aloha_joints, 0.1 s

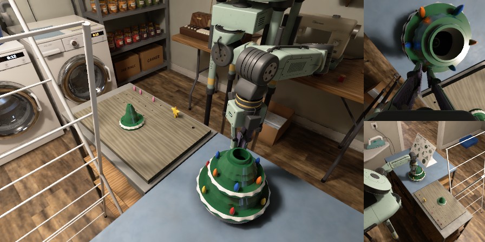R joints -86 102 77 98 -104 -101 -70, 635 290 142, 0 0 -100, 82 -57 0, 11. Torso joints 605. Base. Camera 1077 446 591, -59 -49 -63, -64 77 1
[-1.495, 1.788, 1.338, 1.702, -1.820, -1.767, -1.218, 0.09, 0.605, 0.000, 0.000, 0.000]

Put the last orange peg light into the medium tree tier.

[-1.495, 1.787, 1.339, 1.703, -1.819, -1.766, -1.218, 0.22, 0.605, 0.000, 0.000, 0.000]
